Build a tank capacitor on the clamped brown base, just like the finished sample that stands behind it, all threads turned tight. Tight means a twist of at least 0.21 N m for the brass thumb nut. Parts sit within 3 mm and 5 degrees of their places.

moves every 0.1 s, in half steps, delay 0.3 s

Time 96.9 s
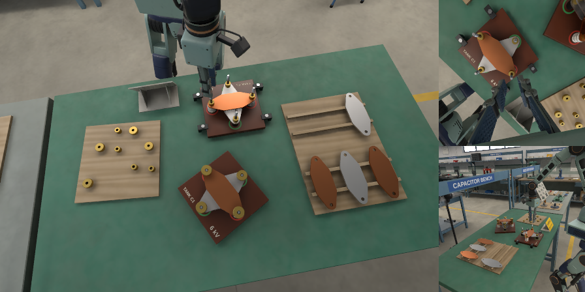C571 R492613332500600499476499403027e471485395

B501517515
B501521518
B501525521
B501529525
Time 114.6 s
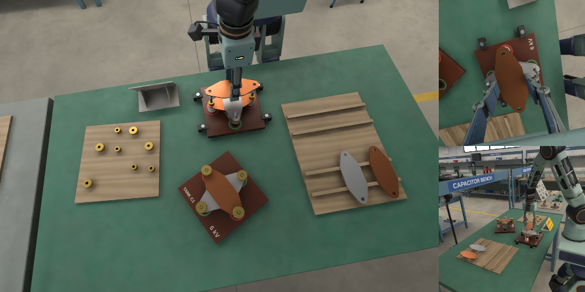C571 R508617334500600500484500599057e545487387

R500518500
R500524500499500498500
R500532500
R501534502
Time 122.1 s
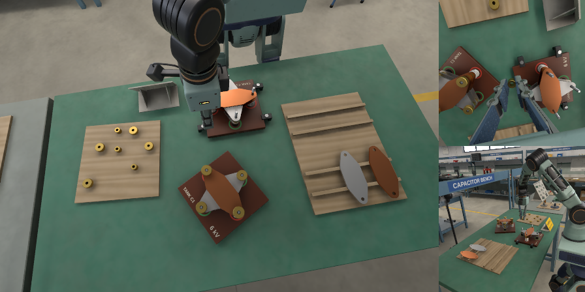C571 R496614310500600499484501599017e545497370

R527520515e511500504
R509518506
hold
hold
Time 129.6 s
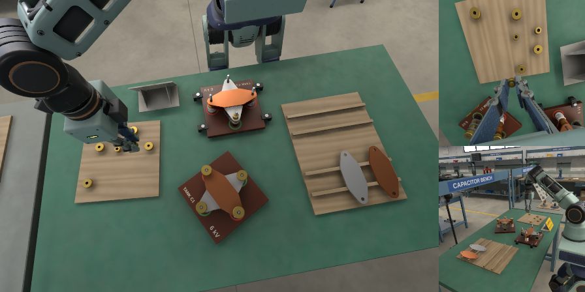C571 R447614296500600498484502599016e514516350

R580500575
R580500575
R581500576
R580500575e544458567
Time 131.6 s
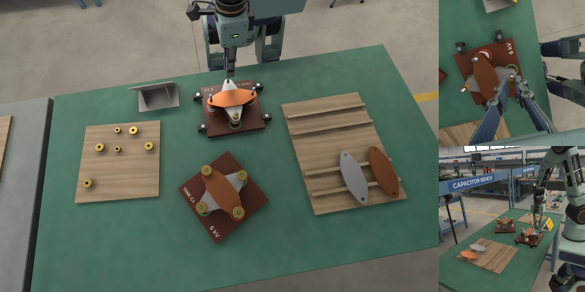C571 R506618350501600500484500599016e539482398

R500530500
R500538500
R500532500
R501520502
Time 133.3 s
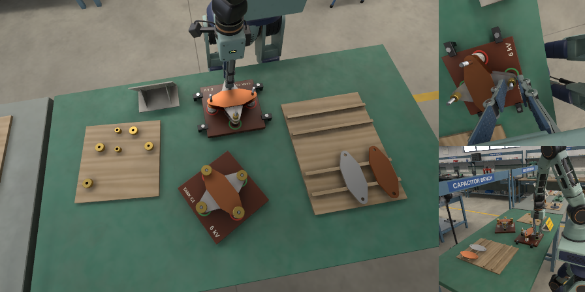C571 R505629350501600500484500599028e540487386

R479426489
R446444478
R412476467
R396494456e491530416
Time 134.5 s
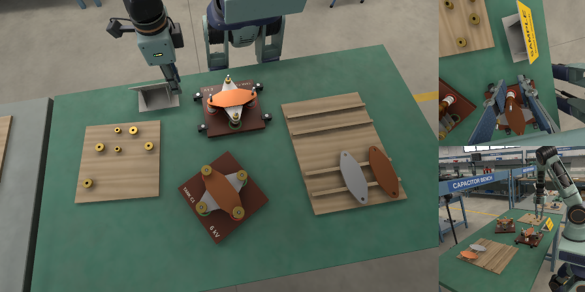C571 R462614333501600500484500599028e524497367

R397500458
R397502458
R397508458
R412538464
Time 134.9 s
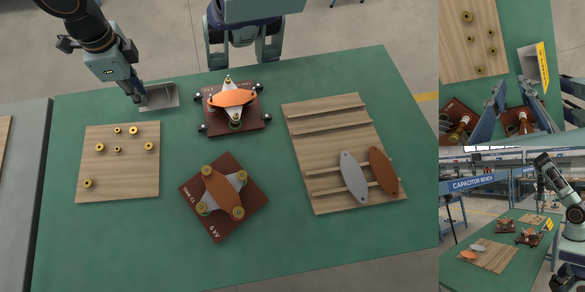C571 R442614324501600501484500599028e512506359

R434568473e442574477
R459582483
R483576491
R496556498
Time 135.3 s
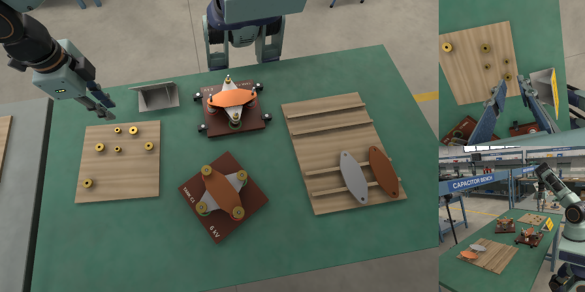C571 R421617316501600501484500599028e494521353

R500536500
R500516500
hold
hold
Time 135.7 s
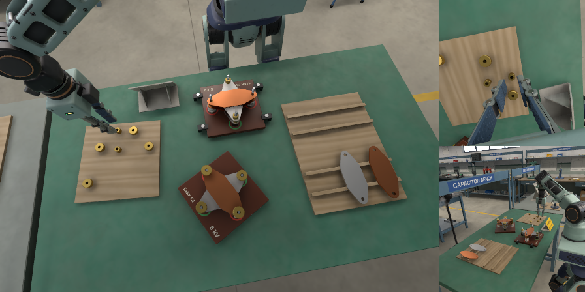C571 R415634313501600500484500599028e488532349

R502512499
R500526497
R499532498
R498526501
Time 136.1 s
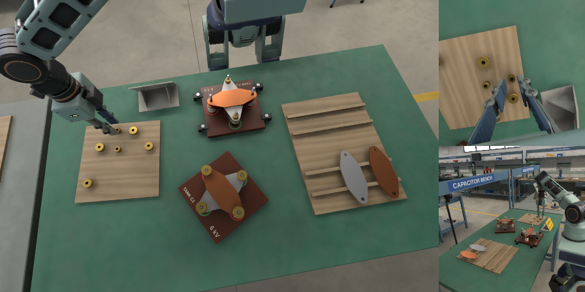C571 R415635313501600500484501599028e488532349

R500514503
R500504500
hold
hold
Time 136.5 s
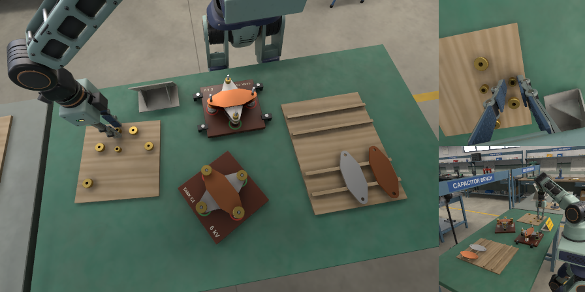C571 R415642313501600500484500599028e487536348

R500500500500500500473
hold
hold
hold
hold
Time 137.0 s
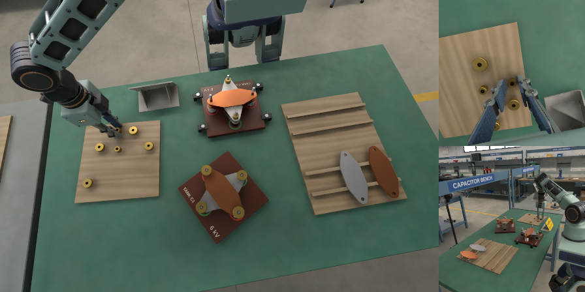C571 R415642313501600500484501599021e487536348

hold
R500492500
R500478500
R502452499
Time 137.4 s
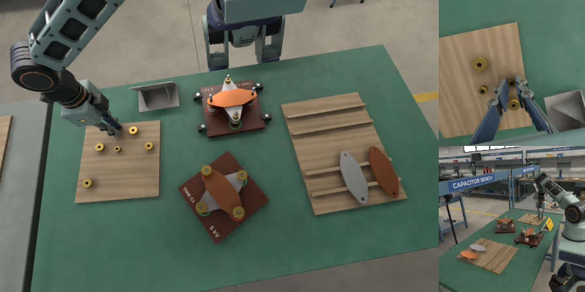C571 R415642313501600500484501599016e487536348

R503424500
R511406501e525452513
R526400505e535446513
R550418510e552438516
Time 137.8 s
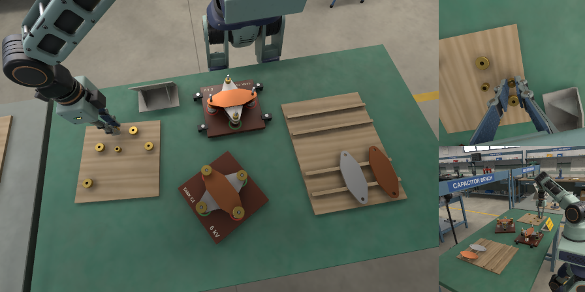C571 R415634313500600499484501599016e489530350

R578450516e571436517
R599476520e582438518
R605492523e581444521
R607498524e578448526
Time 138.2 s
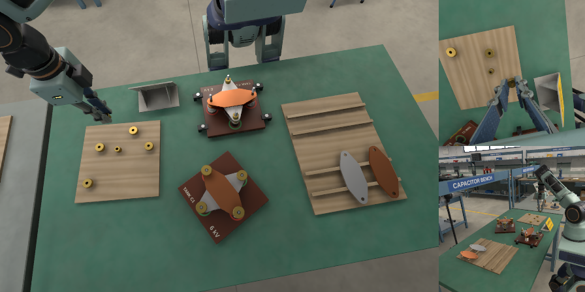C571 R423615315500600499484501599016e500516354

R607500524e573454530
R607500524e570458535
R607500521
R607500521
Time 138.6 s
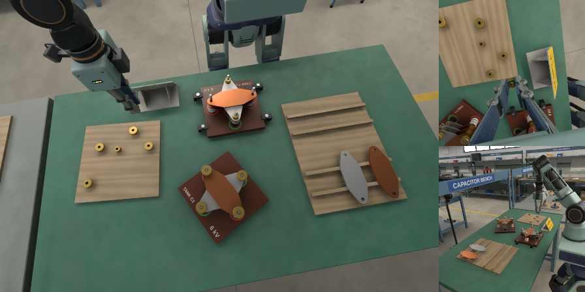C571 R447613320500600499484501599016e518504360

R608500523
R608500523
R608500523
R607500521
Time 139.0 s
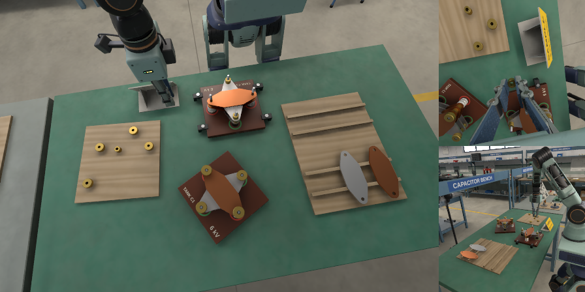C571 R467613324500600499484501599016e529497367

R605500523e543478556
R605500523e539480558
R605500523e531482557
R599502520e523484550
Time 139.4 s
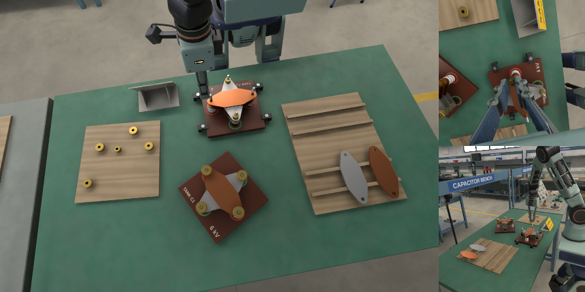C571 R491613330500600499484501599016e540490380

R587504519e517488542
R565506513e513494527
R539510508e510498510
R517508502
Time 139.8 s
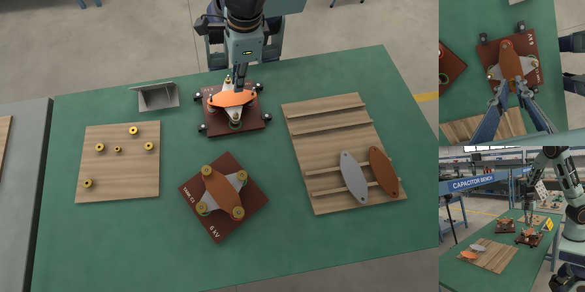C571 R516614335500600499484501599016e548485395

R506504501500500500500
hold
hold
hold
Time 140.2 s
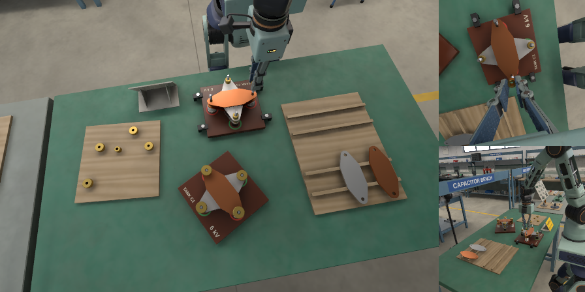C571 R524615337500600500484500599016e549485396

R500508500
R501514502
R501516502
R498516501
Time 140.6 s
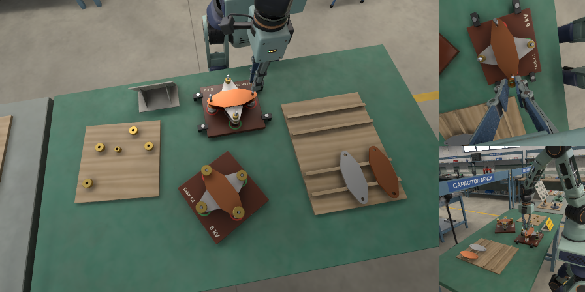C571 R524615337500600500484500599016e549485396

R500520500499500498500
R500522500
R500528500
R500530500
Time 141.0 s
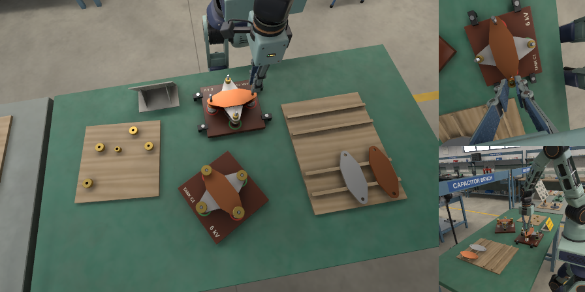C571 R524619337500600500484500599016e551487393

R500524500
R500514500
R500506500
hold
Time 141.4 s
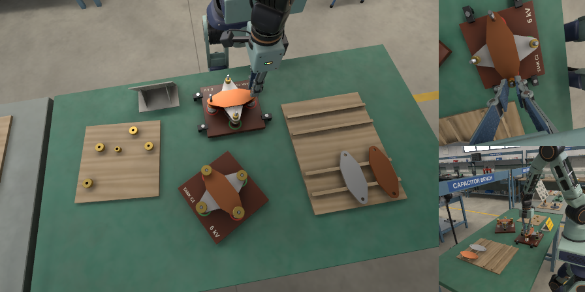C571 R524626337501600500484501599016e552489387

hold
R500502500500500500511
hold
hold
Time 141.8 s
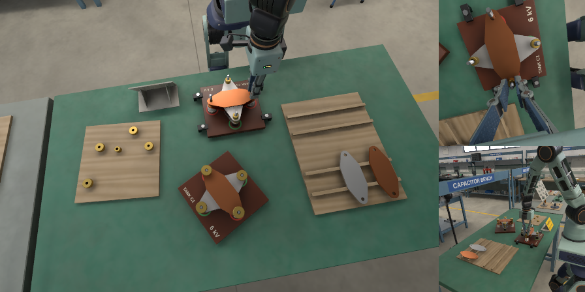C571 R524627337501600499484501599016e552490387

hold
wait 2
R500484500
R497466500
R484446495
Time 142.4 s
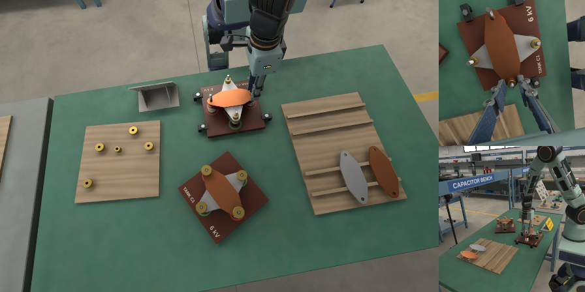C571 R524627337501600499484501599028e552490386

R463438485
R434456473
R408484465
R397498461e485526431
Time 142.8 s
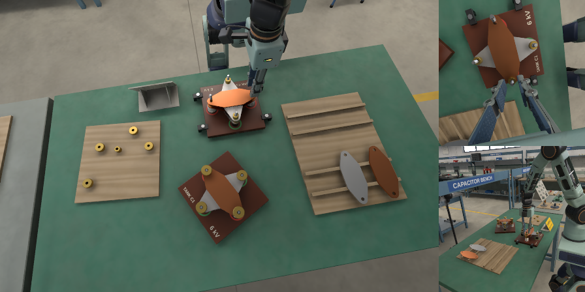C571 R522618336501600499484501599028e548486393

R394500460
R395500462
R395502462
R395502462
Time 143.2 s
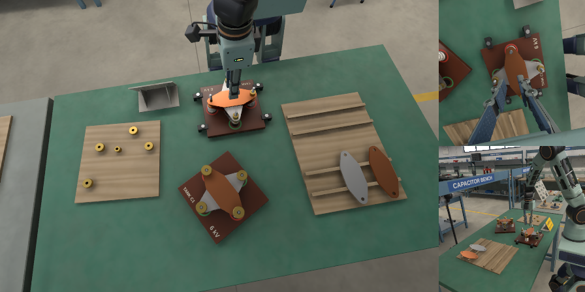C571 R505614329501600500484501599028e545489384

R395500462
R397500461
R397500461
R395500462e440548451
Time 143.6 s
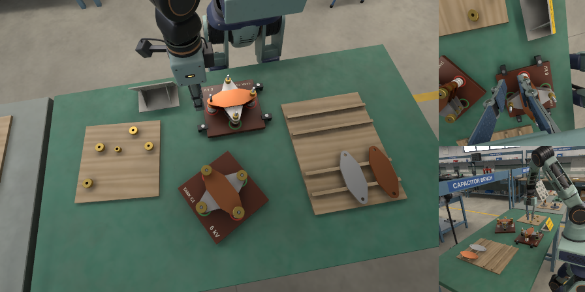C571 R478614320501600500484500599028e533498366

R396500463
R395500462
R397502461
R396508459
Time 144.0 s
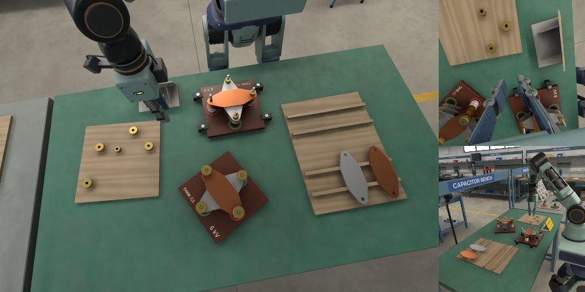C571 R458614312501600500484500599028e522506358

R400518461
R408540465
R423562471
R450574480
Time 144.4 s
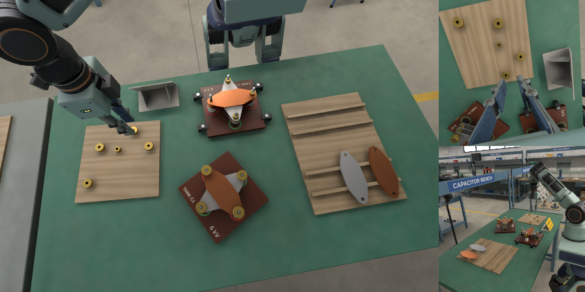C571 R433615302501600500484500599028e499524349

R474574489
R492556493
R498536497
R500514500
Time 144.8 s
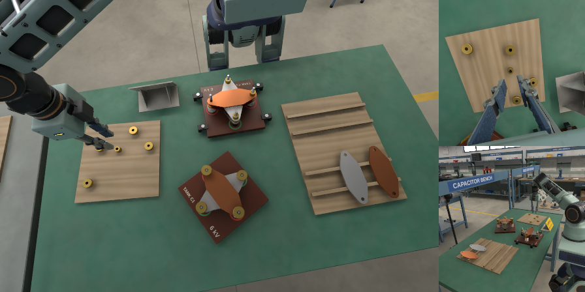C571 R418628297502600500484500599028e486539347

hold
R502500499
Re506504495
hold
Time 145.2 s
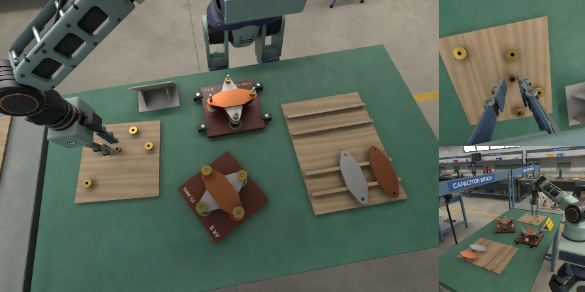C571 R418635297501600499484501599028e486541346

hold
R500512503
R500526503
R501530502
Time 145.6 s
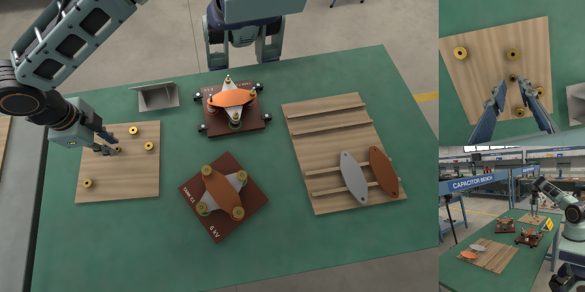C571 R418635297501600499484501599028e487542346

R500526500
R500514500
hold
R500500500
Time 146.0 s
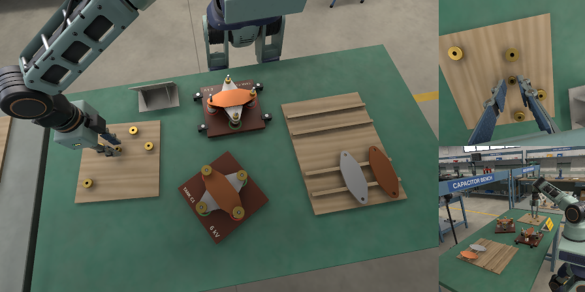C571 R418640297501600499484501599028e486544345

hold
R500500500500500500473
hold
hold
hold
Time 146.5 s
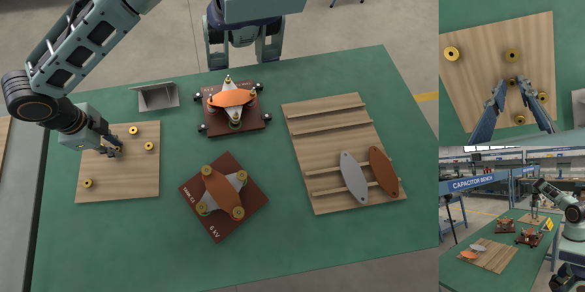C571 R418642297501600499484501599028e486545345

hold
hold
R500498500
R500488500
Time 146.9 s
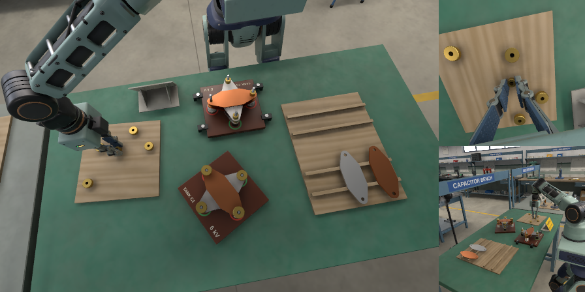C571 R418642297501600499484501599017e486544345

R500470500
R500444500
R504420502
R522410509
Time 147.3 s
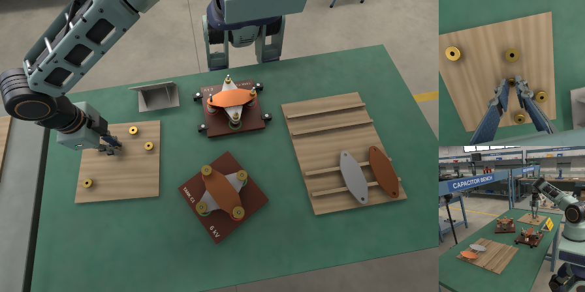C571 R418640297501600499484501599016e486544345

R541414517
R562432528e567426509
R579452538
R590474542
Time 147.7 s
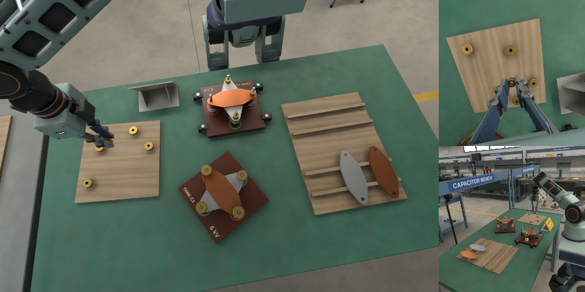C571 R421623298500600498484502599016e490534348

R594490544
R594498544
R596500543
R596500543
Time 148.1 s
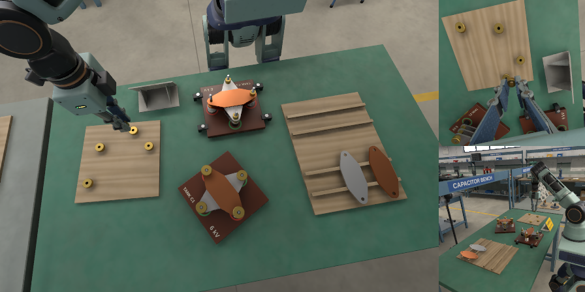C571 R438614307500600498484502599016e506517351

R594500544e566458540
R594500544
R596500543
R592500541
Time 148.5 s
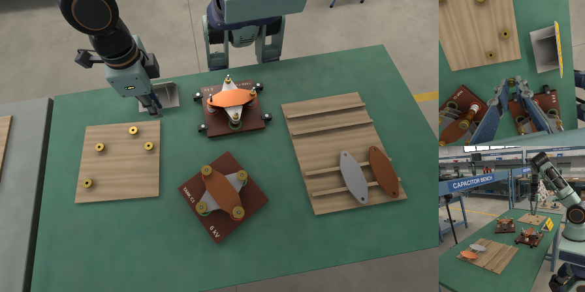C571 R459614316500600498484502599016e522504360

R589500540
R578502536
R563504530
R543508520
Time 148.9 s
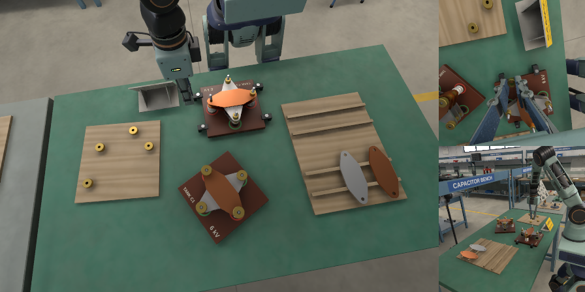C571 R482614327500600499484501599016e536493375

R523510510
R508508504
hold
R500500500
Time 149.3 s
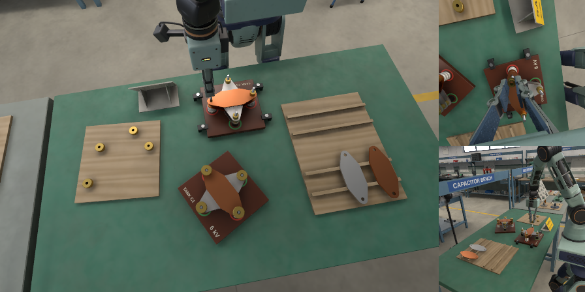C571 R492615332501600499484501599016e540490381

hold
R500502500
R499508498
R499516498
R499520498
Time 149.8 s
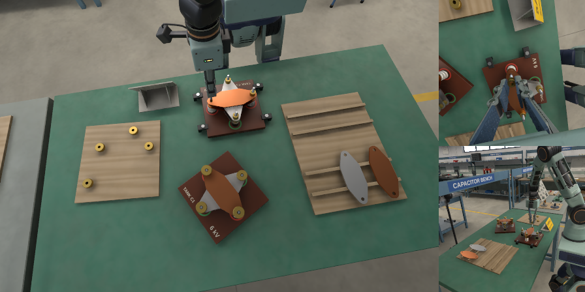C571 R493616332501600499484501599016e540490380

R500520500
R498530501
R500538500
R500532500
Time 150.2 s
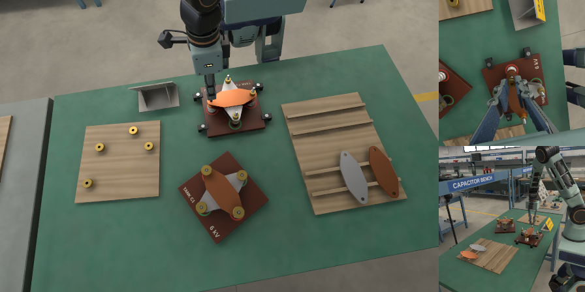C571 R492620332501600499484501599016e539492377

R501520502
R501508502
hold
R500502500
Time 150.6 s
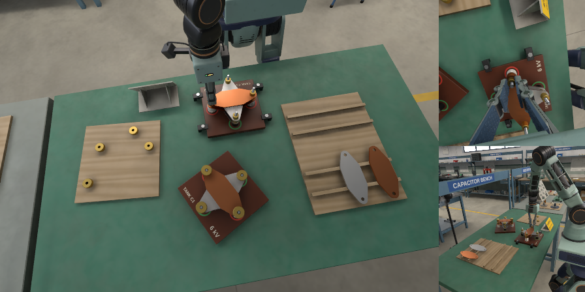C571 R492626332501600499484501599016e539494373

hold
R500502500501500502511
hold
R500500500500500500500
hold
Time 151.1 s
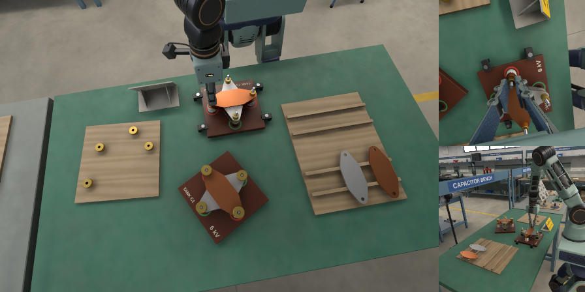C571 R492627332500600499484501599019e539494373

R500500500
hold
hold
hold
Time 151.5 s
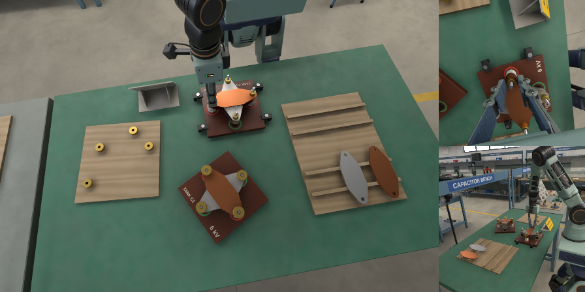C571 R492627332500600499484501599028e539494373

R500486500
R502470499e511490517
R512448493500492500500
R528436484500482500540
R554452469500474500540
R579482455502466499540
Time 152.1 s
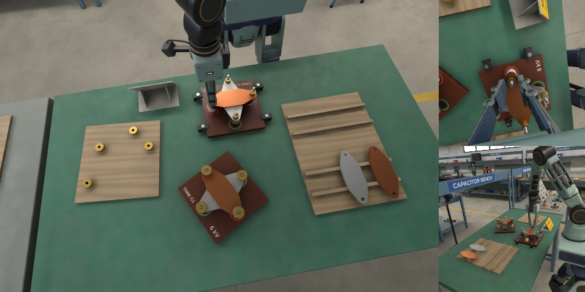C571 R492624332500600499484501599028e540493375

R593498447503462500531
R594500446501462502500
R591500448500464500500
R591500448499464498500
